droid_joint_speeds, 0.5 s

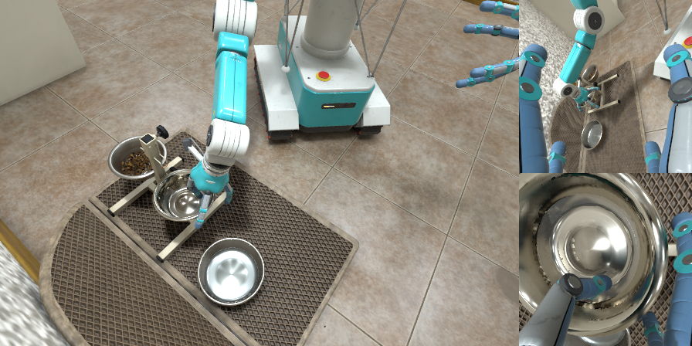R joints 45 15 14 59 -10 -78 -87, 527 -441 157, -1 -33 -95, 9 94 -33, 55, tips 0 -1 120, 78 0 120, 0 67 124, -79 0 120. L joints 57 35 -19 92 111 -90 22, 474 81 505, -43 -84 -33, -90 44 5, 126, tips 0 73 123, 73 0 123, 0 -73 123, -73 0 123. Torso joints 18. Camera 892 -387 753, -57 13 -81, 13 99 7

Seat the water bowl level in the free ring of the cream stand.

[-0.04, -0.03, -0.02, 0.25, -0.01, -0.21, -0.01, 0.56, 0.000, 0.000, 0.000, 0.000, 0.000, 0.000, 0.000, 0.000, 0.000, 0.000, 0.000, 0.000, 0.00, 0.00, 0.00, 0.00, 0.00, 0.00, 0.00, 0.00, 0.000, 0.000, 0.000, 0.000, 0.000, 0.000, 0.000, 0.000, 0.000, 0.000, 0.000, 0.000, 0.000]
